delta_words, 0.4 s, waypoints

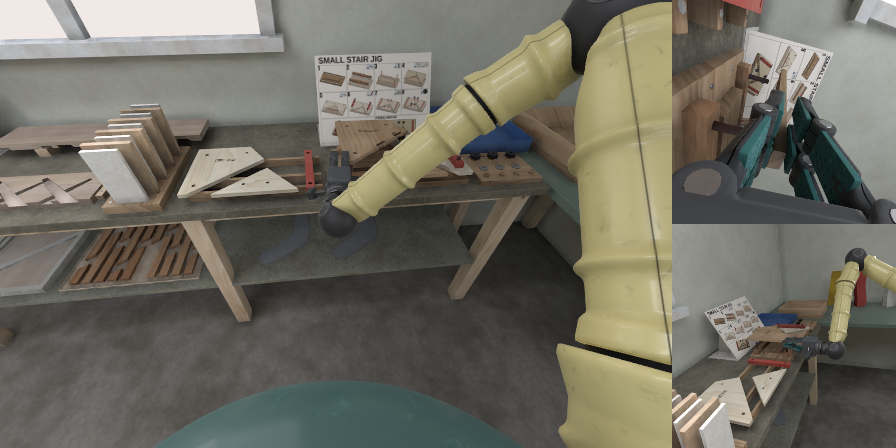R 10 397 651, 2 -2 100, 0 -100 -2, 12. Base. Head -2 45. Camera 494, 0 71 71, 100 0 0

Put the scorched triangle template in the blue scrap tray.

R right 62 up 40 away 10 tipaway 0 close 5
